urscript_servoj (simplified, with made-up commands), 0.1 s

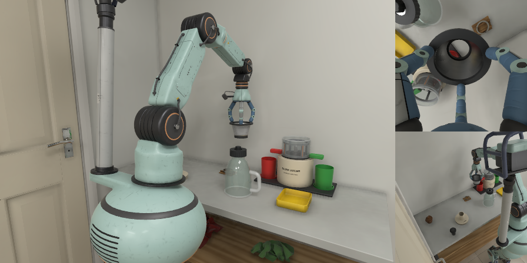R joints 1 22 85 1 66 -27, 526 -8 301, 0 1 -100, 91 42 1, 91, tips 0 -56 147, 45 26 147, -45 26 147. Torso joints 298. Base. Camera -547 -523 449, 80 58 -17, 58 -81 -2
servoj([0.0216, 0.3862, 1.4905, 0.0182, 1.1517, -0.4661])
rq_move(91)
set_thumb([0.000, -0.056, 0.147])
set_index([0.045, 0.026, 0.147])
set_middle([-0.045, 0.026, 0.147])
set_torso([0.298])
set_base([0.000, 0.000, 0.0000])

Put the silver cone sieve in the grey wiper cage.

servoj([0.1094, 0.4314, 1.3898, 0.0220, 1.2059, -0.5531])
rq_move(117)
set_thumb([0.000, -0.036, 0.145])
set_index([0.017, 0.010, 0.141])
set_middle([-0.019, 0.011, 0.142])
